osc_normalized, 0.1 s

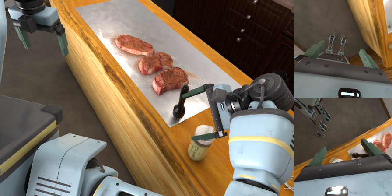R 293 -498 262, 8 67 -73, 79 41 46, 110. L 364 -38 342, 0 0 -100, 0 -100 0, 110. Camera -96 -426 743, 65 10 -75, 23 -97 7

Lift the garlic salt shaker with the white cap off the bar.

[-0.004, -0.072, -0.011, 0.072, 0.034, -0.085, -1.00, 0.000, 0.000, 0.000, 0.000, 0.000, 0.000, -1.00]
